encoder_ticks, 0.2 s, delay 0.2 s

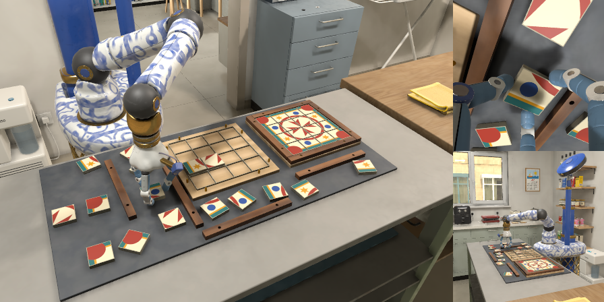R joints -58 65 -85 106 67 78 48, 505 34 43, 1 -1 -100, -6 -100 1, 50, tips 0 -28 146, 32 17 147, -32 17 147. Torso joints 520. Base. Camera 1181 -119 680, -70 37 -61, 46 89 1
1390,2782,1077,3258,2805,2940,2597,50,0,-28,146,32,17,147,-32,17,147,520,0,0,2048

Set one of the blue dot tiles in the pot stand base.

1269,2711,1051,3317,2737,2919,2329,36,0,-27,146,23,15,145,-21,14,145,520,0,0,2048
